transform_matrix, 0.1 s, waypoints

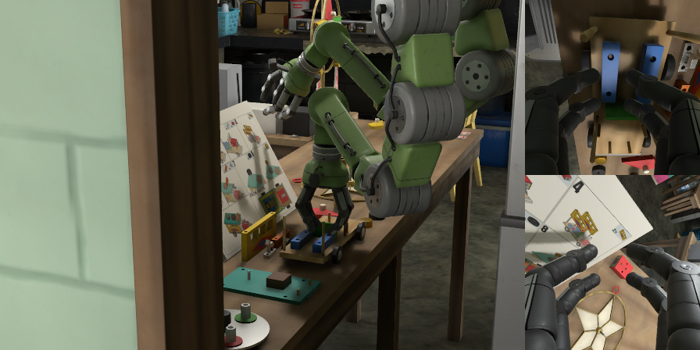R 574 -340 264, 68 -19 -71, 45 -65 61, 29, tips 18 -23 147, 18 22 146, -18 23 147, -18 -23 146. L 325 -48 78, 4 -1 -100, 100 2 4, 26, tips 18 21 146, 18 -21 146, -18 -21 146, -18 22 146. Base. Camera -278 1572 677, 40 -87 -27, -91 -42 -1
right matrix: 0.576 0.452 0.681 0.574 0.737 -0.647 -0.195 -0.340 0.353 0.614 -0.706 0.264; gripper: 0.029; thumb: 0.018 -0.023 0.147; index: 0.018 0.022 0.146; middle: -0.018 0.023 0.147; ring: -0.018 -0.023 0.146
left matrix: -0.023 0.999 0.036 0.325 1.000 0.024 -0.014 -0.048 -0.015 0.036 -0.999 0.078; gripper: 0.026; thumb: 0.018 0.021 0.146; index: 0.018 -0.021 0.146; middle: -0.018 -0.021 0.146; ring: -0.018 0.022 0.146
base: 0.000 0.000 0.000

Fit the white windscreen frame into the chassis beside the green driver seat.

right matrix: 0.571 0.454 0.684 0.574 0.741 -0.643 -0.192 -0.340 0.353 0.617 -0.703 0.264; index: 0.018 0.023 0.146; ring: -0.018 -0.022 0.146
left matrix: -0.073 0.983 0.168 0.356 0.996 0.081 -0.041 -0.027 -0.054 0.164 -0.985 0.126; gripper: 0.030; thumb: 0.018 0.022 0.146; index: 0.018 -0.022 0.146; ring: -0.018 0.021 0.146
base: 0.000 -0.001 0.000
